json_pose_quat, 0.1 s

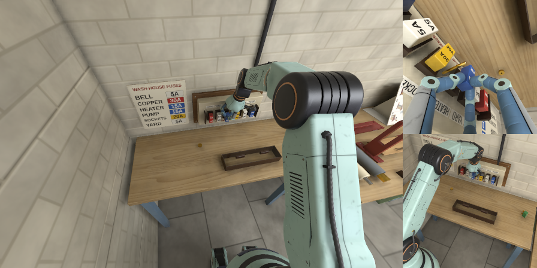R 646 33 1011, 23 16 -96, -60 80 -1, 13, tips 0 -18 145, 6 4 141, -15 9 145. Base. Head -3 48. Camera 50 207 1535, 67 -3 -75, -4 -100 0
{"arm": {"position": [0.646, 0.033, 1.011], "rotation": [0.138, -0.313, 0.939, 0.039], "gripper": 0.013, "thumb": [0.000, -0.018, 0.145], "index": [0.006, 0.004, 0.141], "middle": [-0.015, 0.009, 0.145]}, "base": [0.000, 0.000, 0.000], "head": [-0.044, 0.842]}

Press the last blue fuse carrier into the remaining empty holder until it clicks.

{"arm": {"position": [0.650, 0.034, 1.011], "gripper": 0.000, "thumb": [0.000, 0.004, 0.131], "index": [0.000, -0.001, 0.136], "middle": [0.003, -0.015, 0.128]}}
